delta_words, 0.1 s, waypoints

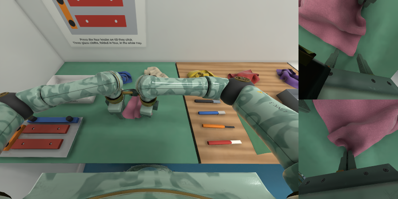R -5 470 238, -1 100 -1, 21 1 98, 2. L -139 457 244, 0 100 0, -1 0 -100, 56. Base. Head 0 55. Camera 1292, 0 82 57, 100 0 0

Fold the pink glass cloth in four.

R left 1 open 2 L down 18 near 1 B500500500 E499500
